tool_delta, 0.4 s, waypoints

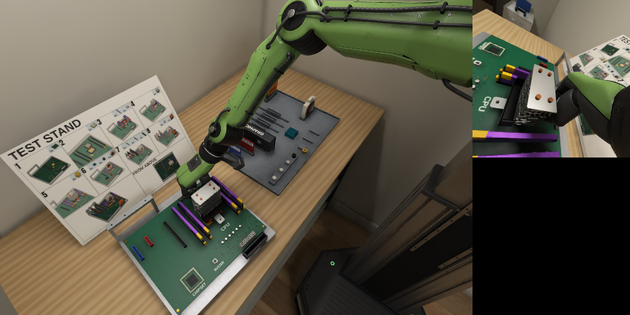R -118 672 409, -1 100 -1, -91 -2 -41, 8, tips 15 30 124, 16 61 125, 7 45 65, -10 42 58. Base. Camera 730, 0 78 63, 100 0 0

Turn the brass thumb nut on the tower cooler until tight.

R500501500500500500495t486504500i514496500m500500503r500499502 B499500499
